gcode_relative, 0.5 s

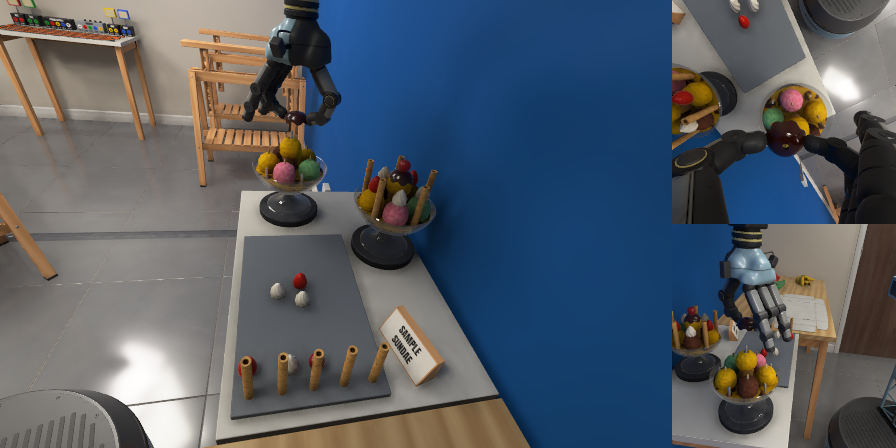R 753 176 253, 1 -1 -100, -66 75 -1, 44, tips 0 -33 158, 30 99 175, 0 34 160, -30 99 175. Camera 508 -415 462, 44 68 -59, 88 -46 12

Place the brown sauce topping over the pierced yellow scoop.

G91 G1 X1.0 Y28.7 Z-10.0 A0.2 B-0.1 C0.3 S29.5
